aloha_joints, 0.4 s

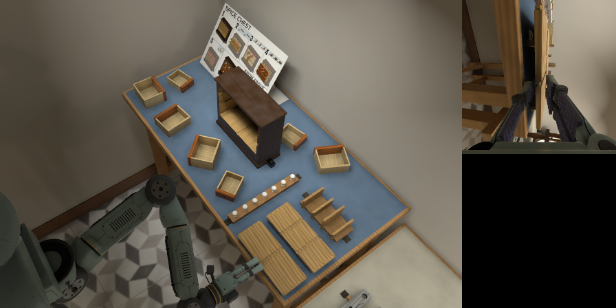R joints -15 98 115 128 -10 -107 -29, 722 -252 33, 99 0 -17, 17 0 99, 26. Torso joints 597. Base. Camera 386 -595 1339, 34 47 -82, 81 -58 0
[-0.259, 1.702, 2.005, 2.240, -0.168, -1.868, -0.505, 0.21, 0.597, 0.000, 0.000, 0.000]

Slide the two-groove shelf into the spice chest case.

[-0.277, 1.708, 2.005, 2.167, -0.165, -1.777, -0.499, 0.00, 0.599, 0.000, 0.000, 0.000]
